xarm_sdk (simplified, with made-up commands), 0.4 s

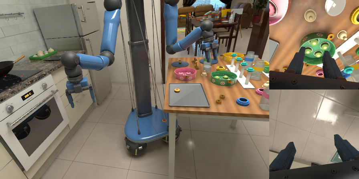R 491 -525 113, 0 0 -100, 0 100 0, 94. L 388 355 137, 26 13 -96, 6 99 15, 43. Base. Camera 1211 -441 519, -85 23 -48, 31 94 -10
right.set_servo_cartesian([491.2, -524.8, 112.9, -180.0, 0.0, 180.0])
right.set_gripper_position(850)
left.set_servo_cartesian([388.1, 354.7, 136.7, 171.3, 14.6, 174.2])
left.set_gripper_position(391)
base.move(0.0, 0.0, 0.0)

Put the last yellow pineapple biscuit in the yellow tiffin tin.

left.set_servo_cartesian([418.8, 253.9, 124.5, 177.3, 14.4, 174.9])
base.move(-0.1, 0.2, 0.0)
